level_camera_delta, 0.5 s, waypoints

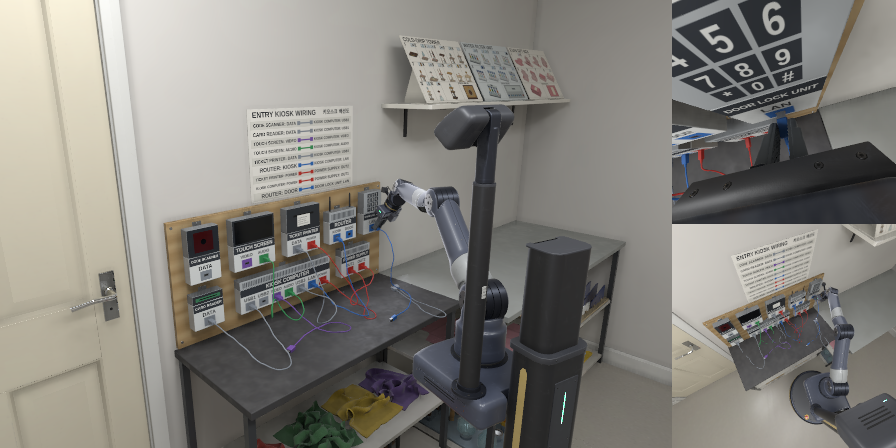R 173 562 1980, -41 81 43, 72 0 69, 14. Base. Camera 820, 0 27 96, 100 0 0

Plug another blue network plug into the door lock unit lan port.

R490500510500500500486 B500500500
